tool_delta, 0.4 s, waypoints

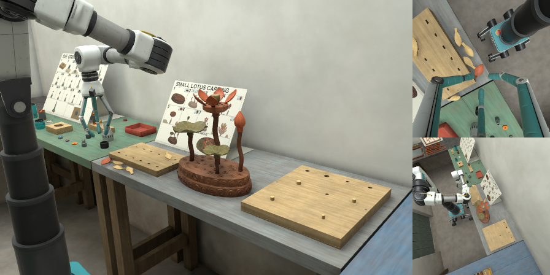R -433 414 1391, 3 100 -1, -97 3 23, 40, tips 0 -26 199, 23 13 200, -23 13 200. Base. Camera 543, -1 31 95, 100 4 0

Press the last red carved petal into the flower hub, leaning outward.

R500501515500500500499i500500500m499500500 B500500500
